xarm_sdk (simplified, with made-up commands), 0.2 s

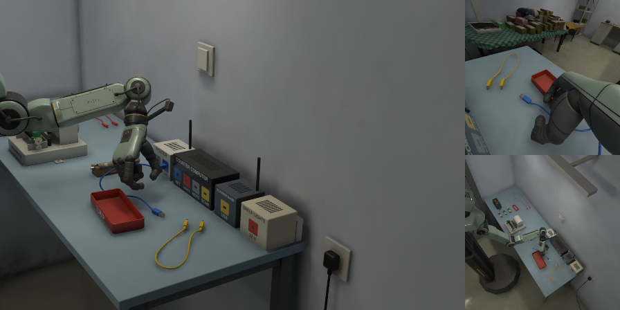R 616 -121 56, 35 -18 -92, -70 -70 -13, 21, tips 22 28 129, 23 83 130, 8 52 90, -13 49 80. Base. Camera 430 -1658 747, 24 90 -36, 97 -25 4
arm.set_servo_cartesian([615.7, -120.8, 56.1, -172.0, -21.9, -48.0])
arm.set_gripper_position(151)
arm.move_thumb(21.9, 27.9, 128.7)
arm.move_index(22.6, 82.8, 130.4)
arm.move_middle(7.8, 52.2, 89.6)
arm.move_ring(-13.5, 48.8, 79.8)
base.move(0.0, 0.0, 0.0)

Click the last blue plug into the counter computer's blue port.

arm.set_servo_cartesian([610.9, -134.8, 45.8, -172.1, -22.4, -53.2])
arm.set_gripper_position(138)
arm.move_thumb(22.0, 29.2, 128.6)
arm.move_index(23.0, 80.2, 129.5)
arm.move_middle(7.8, 52.7, 89.9)
arm.move_ring(-13.5, 47.8, 79.8)
